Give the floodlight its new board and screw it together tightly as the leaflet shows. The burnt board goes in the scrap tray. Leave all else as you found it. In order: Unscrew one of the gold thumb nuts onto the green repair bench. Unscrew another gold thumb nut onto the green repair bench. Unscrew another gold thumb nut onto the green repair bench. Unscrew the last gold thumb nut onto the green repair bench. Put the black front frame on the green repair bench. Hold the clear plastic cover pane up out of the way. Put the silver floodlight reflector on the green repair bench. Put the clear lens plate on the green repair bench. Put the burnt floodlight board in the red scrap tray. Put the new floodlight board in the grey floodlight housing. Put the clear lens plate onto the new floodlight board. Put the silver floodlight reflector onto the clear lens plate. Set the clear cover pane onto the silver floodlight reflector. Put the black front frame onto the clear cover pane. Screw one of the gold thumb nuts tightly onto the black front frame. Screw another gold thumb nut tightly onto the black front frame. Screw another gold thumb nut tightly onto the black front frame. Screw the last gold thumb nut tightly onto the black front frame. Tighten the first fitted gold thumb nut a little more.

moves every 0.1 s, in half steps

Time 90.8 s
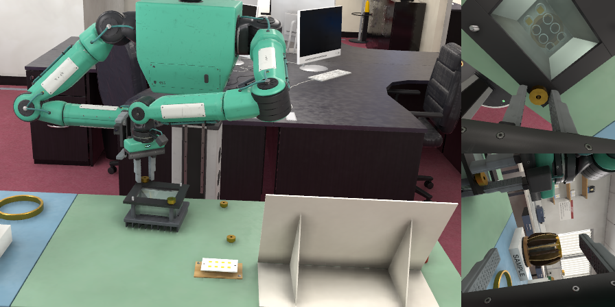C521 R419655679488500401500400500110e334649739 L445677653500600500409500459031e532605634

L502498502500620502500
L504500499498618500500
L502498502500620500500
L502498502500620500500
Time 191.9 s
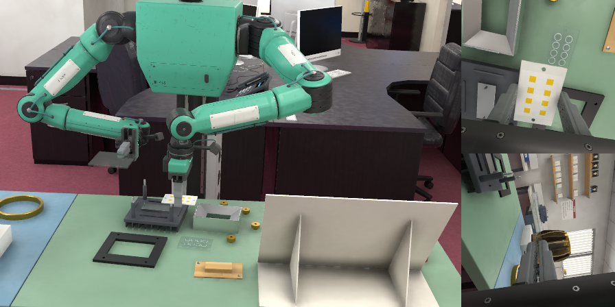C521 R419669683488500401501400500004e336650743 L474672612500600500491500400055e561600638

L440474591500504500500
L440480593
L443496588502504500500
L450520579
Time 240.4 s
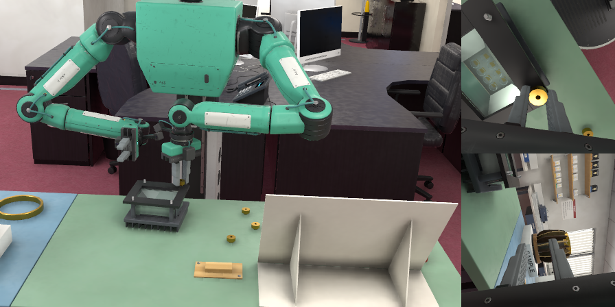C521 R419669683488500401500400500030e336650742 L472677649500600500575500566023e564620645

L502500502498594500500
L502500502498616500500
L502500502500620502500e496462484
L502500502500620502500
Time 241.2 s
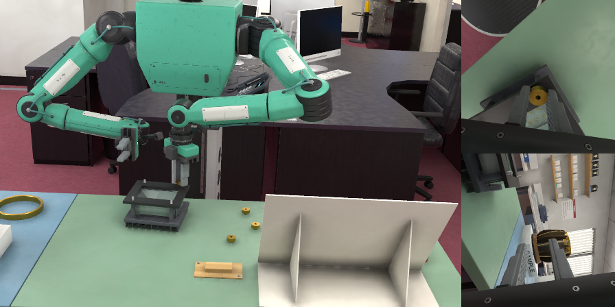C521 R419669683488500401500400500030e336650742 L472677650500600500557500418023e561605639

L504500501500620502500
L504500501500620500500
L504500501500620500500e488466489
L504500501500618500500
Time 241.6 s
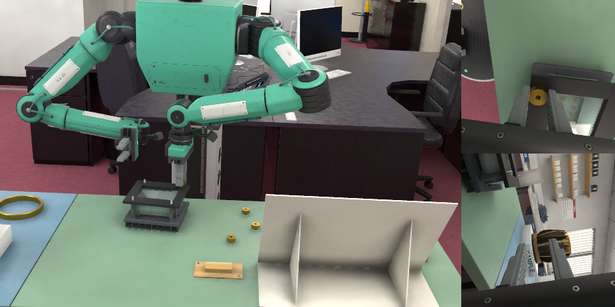C521 R419669683488500401500400500030e336650742 L472677650500600500471501404023e559598637

L504500501500618500500
L504500501500620500500e489466491
L504500501500622500500
L504500501500620500500
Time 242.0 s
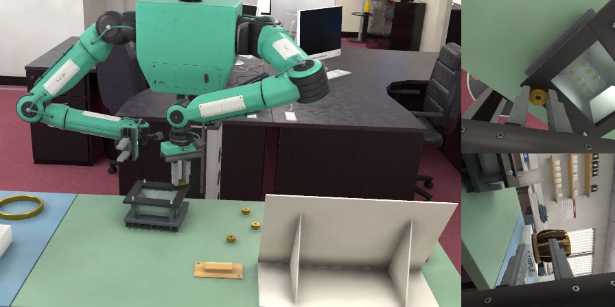C521 R419669683488500401500400500030e336650742 L472677650501600500407501463023e557591635

L506500501500618500500
L506500501500620502500e489468495
L506500499500620502500
L506500499500620500500
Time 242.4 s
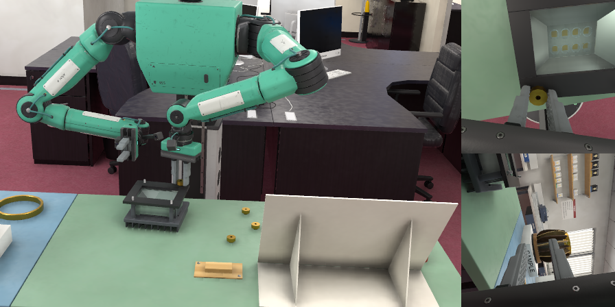C521 R419669683488500401500400500030e336650742 L472677650500600500413500549023e554585634

L506500499498618500500
L506500499498620500500
L506500499500610500500e488474498
L506500499500570500500
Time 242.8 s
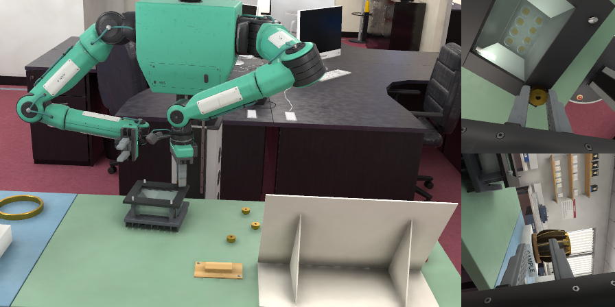C521 R419669683488500401500400500030e336650742 L472677650500600500481500598023e552580633

L506500499498526500500
hold
hold
L506500501500448498510
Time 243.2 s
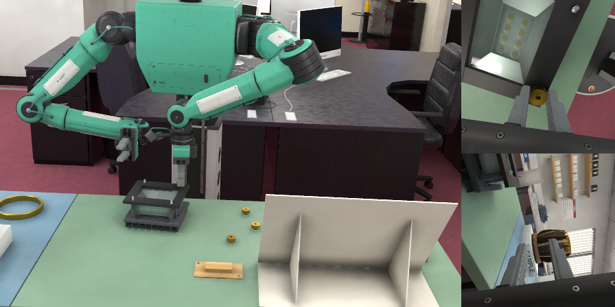C521 R419669683488500401500400500030e336650742 L472677650499600500493500600023e551579633

L506500501500398498508
L502500502500380500500e510524503
L500498502498380500500
L500498502498380500500
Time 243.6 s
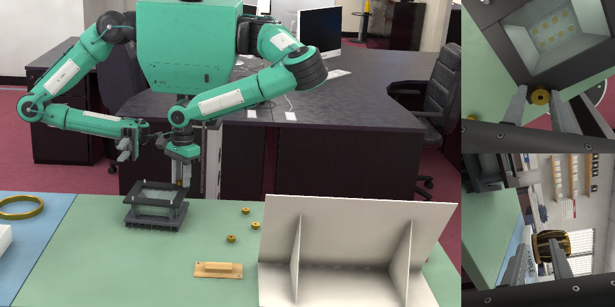C521 R419669683488500401500400500030e336650742 L473677649500600500423500563031e554584634

L500498502500380500500
L500498502500382500500
L500500502500382500500e509528505
L500500502500380500500
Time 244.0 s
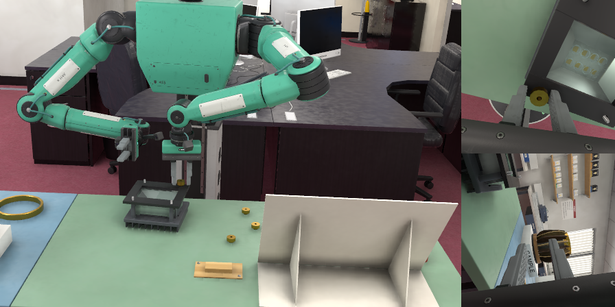C521 R419669683488500401500400500030e336650742 L472677649501600500402501479031e556590635

L500498502500380500500
L502498502500380500500
L503500504500382500500e511526507
L501500504500380500500
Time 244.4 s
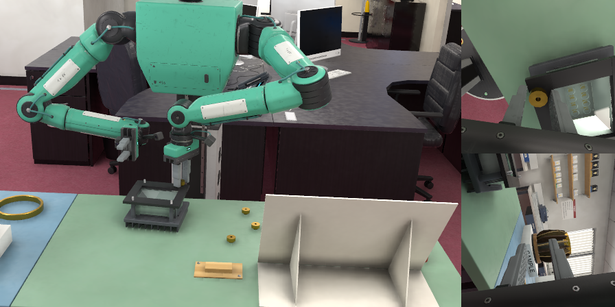C521 R419669683488500401500400500030e336650742 L472677650500600501455501411031e559597636

L500498502500380500500
L500498502500382500500
L500498502500382500500
L500498502500380498500e505530509
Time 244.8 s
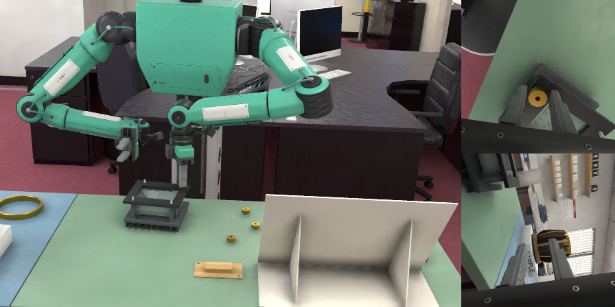C521 R419669683488500401500400500030e336650742 L472677650500600501531501405031e562604639

L500500502500380498500
L500500502500380500500
L500498502500382500500e508532513
L502498502500380500500
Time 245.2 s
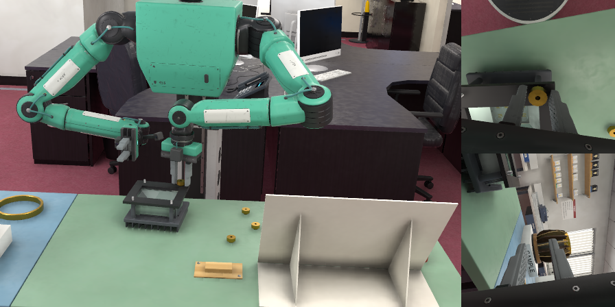C521 R419669683488500401500400500030e336650742 L472677650499600501597501476031e563611641

L500500502500382498500
L500500502500380498500
L500498502500388500469e502532514
L502498502500428500500
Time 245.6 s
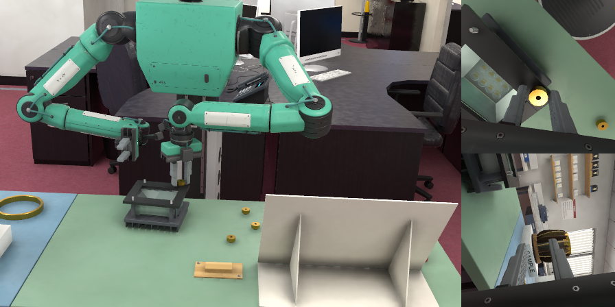C521 R419669683488500401500400500030e336650742 L472677650499600500581500559024e564619645

hold
hold
L502498502500508500500
L502498502500550500500
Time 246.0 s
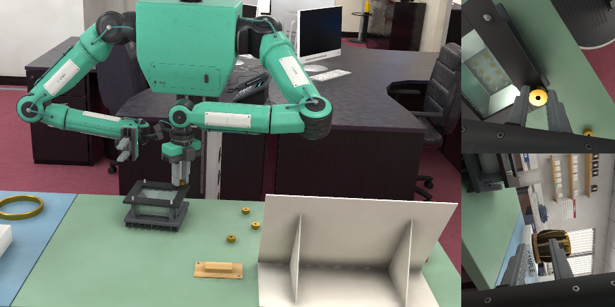C521 R419669683488500401500400500030e336650742 L472677650500600500575500566023e564620645

L502498502500596500500
L502500502498616500500e496460482
L502500502498618500500
L502500502498618500500
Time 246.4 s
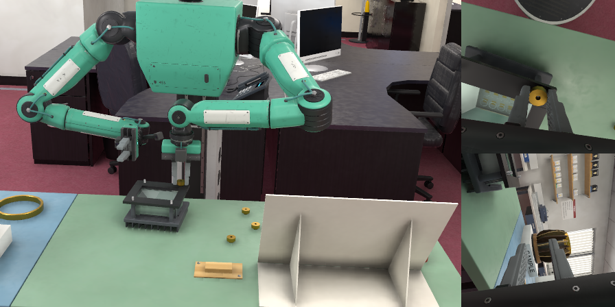C521 R419669683488500401500400500030e336650742 L472677650500600500600500494023e563612642

L502500502500620502500
L502500502500620502500
L502500502500622502500e492462487
L502500502500620502500
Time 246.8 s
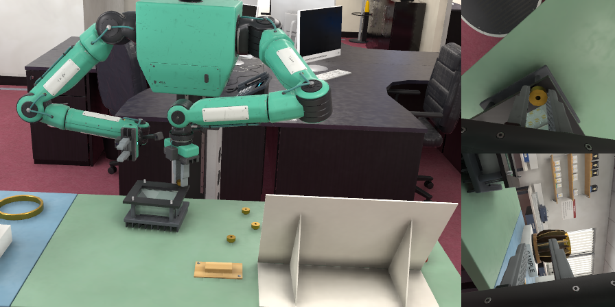C521 R419669683488500401500400500030e336650742 L472677650500600501566500425023e561605639

L502500502500620502500
L502500502500620502500
L504500501500620502500e491468491
L504500501500620502500
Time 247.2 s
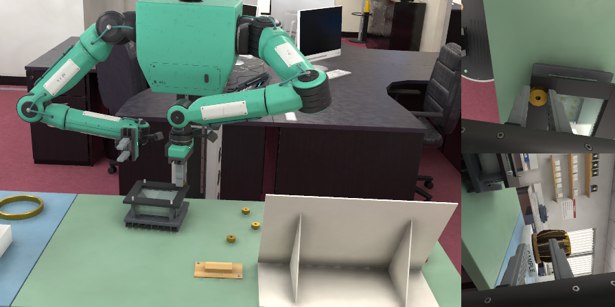C521 R419669683488500401500400500030e336650742 L472677650500600500482500402023e559598637

L504500501500620500500
L504500501500620500500e487466492
L504500501500620500500
L504500501498620500500
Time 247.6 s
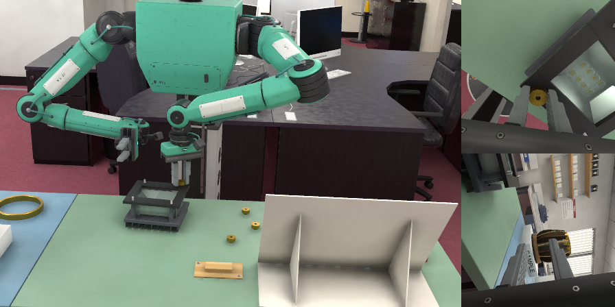C521 R419669683488500401500400500030e336650742 L472677650500600500407501463023e557591635

L504500501498620500500
L504500501500620500500
L504500501500620500500e485466494
L506500501500620500500
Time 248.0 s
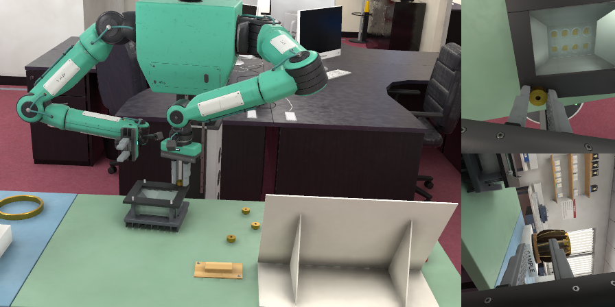C521 R419669683488500401500400500030e336650742 L472677650500600500408500539023e554585634

L506500501500612500500
L506500501500570500500
L506500501500526500500
hold
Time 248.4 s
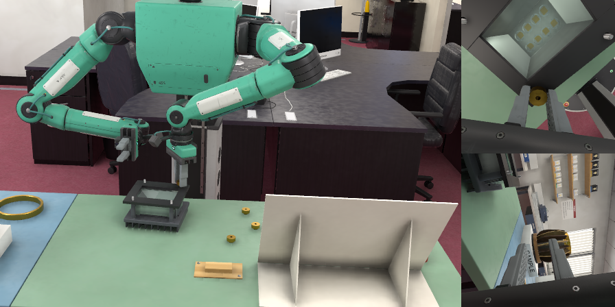C521 R419669683488500401500400500030e336650742 L472677650500600500450500587023e552581633

hold
L506500501500450500510
L506500501500402500508
L504500501500384500500e515526504
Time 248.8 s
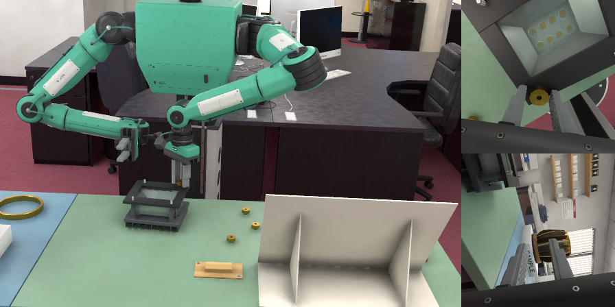C521 R419669683488500401500400500030e336650742 L472678650501600500432500573032e554584634

L500498502500384500500
L500498502500384500500
L500500502500386500500e511526505
L500498502500386500500
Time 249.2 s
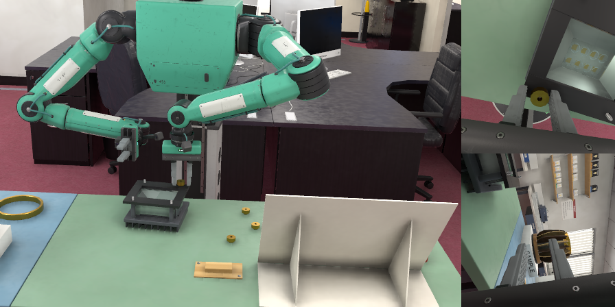C521 R419669683488500401500400500030e336650742 L472678649500600500401500485031e556589635

L501498504500384500500
L500498502500386500500
L502500502500386500500
L502500502500386500500e509526507
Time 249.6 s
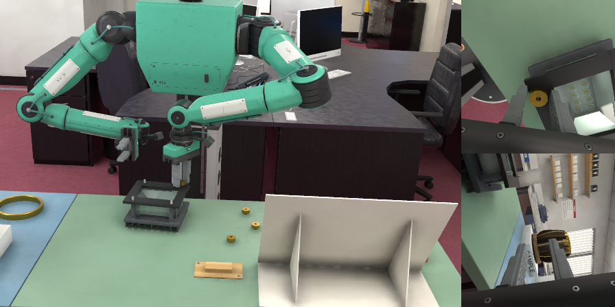C521 R419669683488500401500400500030e336650742 L472678649500600501448501415031e559597636

L500498502500384498500
L500498502500384498500
L500498502500386500500
L500498502500384500500
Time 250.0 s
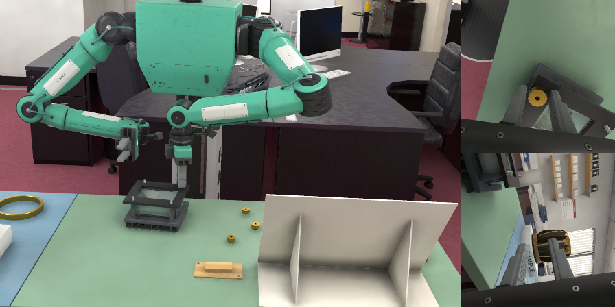C521 R419669683488500401500400500030e336650742 L472678649500600501531501405031e561603638

L500498502500384500500e508530511
L500500502500386500500
L500500502500394500469
L502500502500432498500
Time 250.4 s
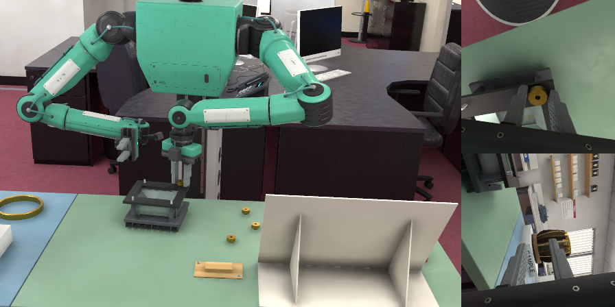C521 R419669683488500401500400500030e336650742 L472678650499600501591501460024e563610641

L502498502500474498500
hold
L502498502498508500500
L502498502498550500500e497480492
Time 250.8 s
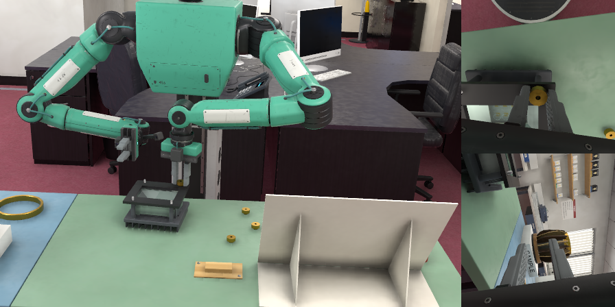C521 R419669683488500401500400500030e336650742 L472678650500600501595500470023e563611641

L502500502500592500500
L502500502500612500500
L502500502500616500500
L502500502500616500500e490466487
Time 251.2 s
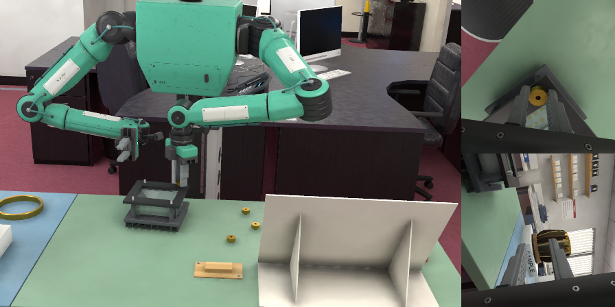C521 R419669683488500401500400500030e336650742 L472678650500600501547500412023e561605639

L504500501500616502500
L504500501500616502500
L504500501500616500500e488464489
L504500501498614500500
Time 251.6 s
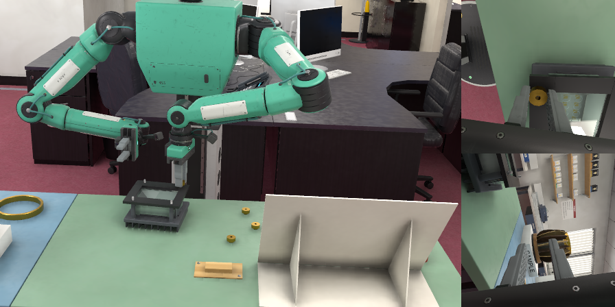C521 R419669683488500401500400500030e336650742 L472678650500600501462501407023e559597636

L504500501498614500500
L504500501500616500500
L504500501500616500500
L504500501500616500500e487470494
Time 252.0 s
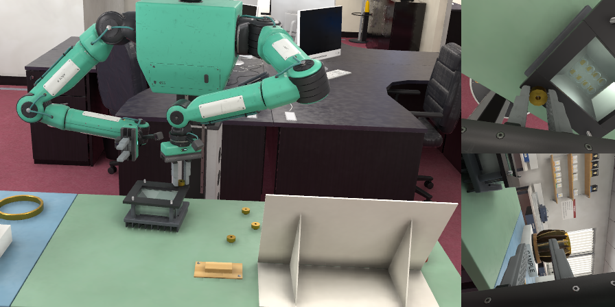C521 R419669683488500401500400500030e336650742 L472678650501600500405501468023e556591635

L504500501500616500500
L504500501500616500500
L504500501500616500500e491472495
L506500501500614502500
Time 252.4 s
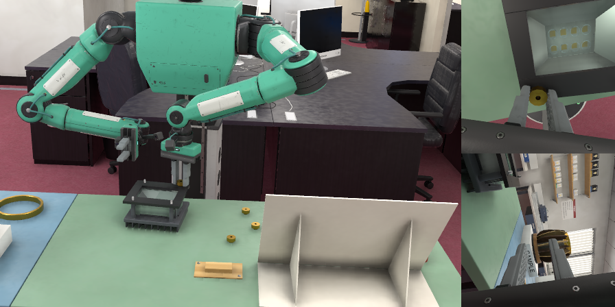C521 R419669683488500401500400500030e336650742 L472678650501600500415501552023e554585634

L506500501500614500500
L506500501500614500500e487472496
L506500501500608500500
L506500501500568500500
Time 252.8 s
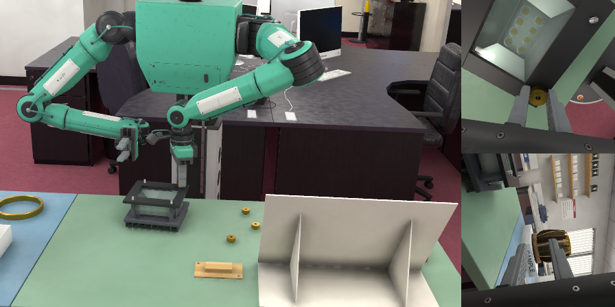C521 R419669683488500401500400500030e336650742 L472678650500600500482500598023e551579633

L506500501500524500500
hold
hold
L506500501500500500513
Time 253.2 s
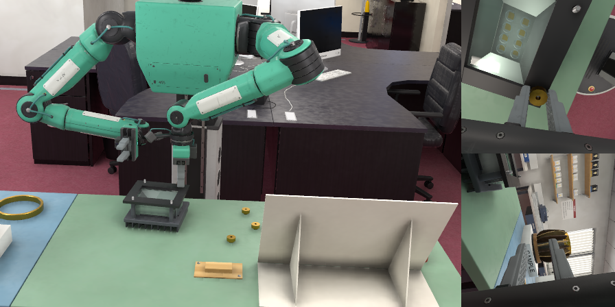C521 R419669683488500401500400500030e336650742 L472678650500600500492500600023e551579633

hold
hold
hold
hold
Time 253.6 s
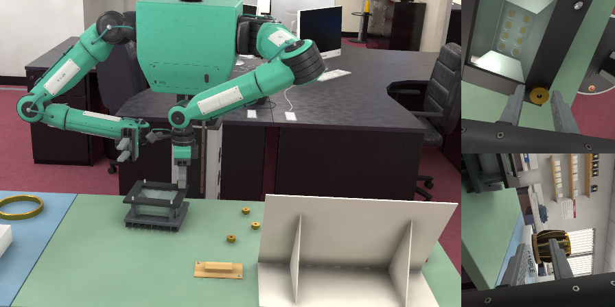C521 R419669683488500401500400500030e336650742 L473678649500600500493500600036e551579633

hold
L500498502
L500496502500492500500
L502486500500456500500
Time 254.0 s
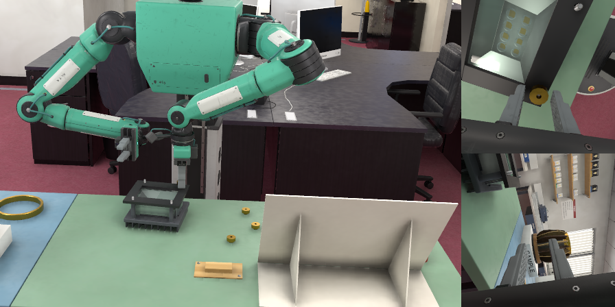C521 R419669683488500401500400500030e336650742 L472678650500600500492500600036e551579633

L504476499500416500500e510496503
Re499500496 L509466495500398498500e521494505
L516462486500394500500e531492508
L528470470500394500500e546500512
